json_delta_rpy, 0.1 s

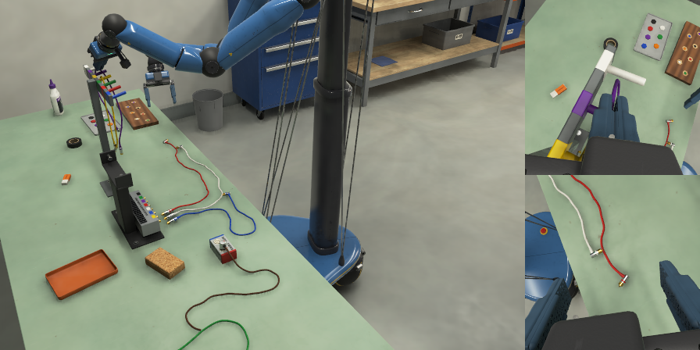R 534 -241 185, -2 57 -82, 100 4 0, 94. L 735 -30 443, 36 -58 -73, -85 -53 0, 4. Base. Camera 588 1715 1056, -20 -81 -54, -97 25 -2

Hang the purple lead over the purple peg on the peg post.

{"left": {"position": {"x": 1.2, "y": -0.1, "z": 0.5}, "rotation": {"roll": 0.0, "pitch": 0.2, "yaw": -0.7}, "grip": 0.14}}
